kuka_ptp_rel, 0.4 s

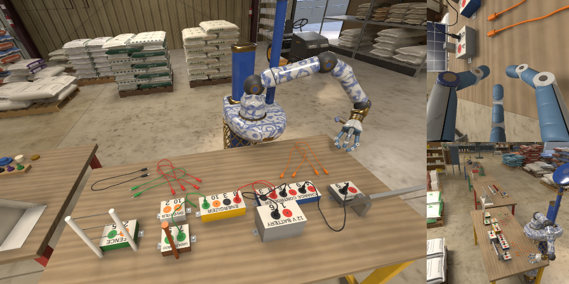R joints -76 66 -2 72 -42 80 -35, 340 398 77, 54 -59 -60, -40 44 -80, 29, tips 0 -22 147, 19 11 147, -19 11 147. Torso joints 581. Base. Camera 1001 -339 714, -80 9 -60, 15 99 -6

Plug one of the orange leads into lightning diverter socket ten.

PTP_REL {A1 0.02, A2 -0.09, A3 -0.01, A4 0.15, A5 -0.01, A6 -0.09, A7 0.03}
GRIP(28.4)
SET_base({forward 9.7, left -54.3, turn_left 0.01})
